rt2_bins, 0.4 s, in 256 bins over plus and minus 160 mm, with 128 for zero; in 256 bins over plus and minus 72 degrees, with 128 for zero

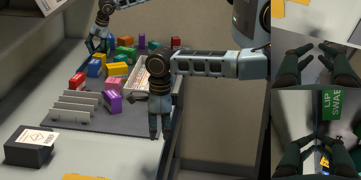R 600 -500 70, 27 -11 -96, -89 35 -30, 0, tips 19 -5 130, 19 8 131, -19 7 131, -19 -6 130. L 478 339 136, 0 0 -100, -12 -99 0, 11, tips 19 14 131, 19 -14 131, -19 -14 131, -19 14 131. Base. Camera 718 1393 810, -14 -88 -45, -99 16 0

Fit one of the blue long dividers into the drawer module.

0 101 151 182 129 132 128 255 128 128 128 128 128 128 128 128 128 128 128 128 128 128 128 128 128 128 229 128 128 128 128 128 128 128 128 128 128 128 128 128 128 128
